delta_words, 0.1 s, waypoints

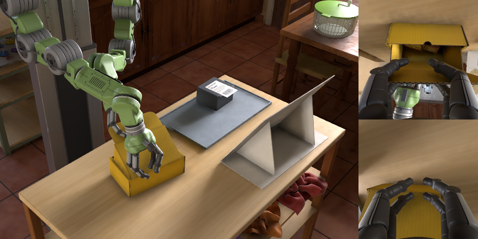R -74 967 1060, 24 96 -11, -80 13 -59, 20, tips 18 -18 146, 18 18 146, -18 17 146, -18 -18 147. L -142 921 1197, 42 68 -60, 82 0 57, 40, tips 19 28 146, 18 -28 146, -18 -28 146, -18 28 147. Base. Camera 1068, 1 59 81, 100 -3 0

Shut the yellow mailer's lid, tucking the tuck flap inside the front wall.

R down 2 tipaway 0 open 1t500500500i500499500m500512504r500500500 L left 2 up 8 away 2 tipaway 0t500500500i500500501m500500501r500500499 B500500500
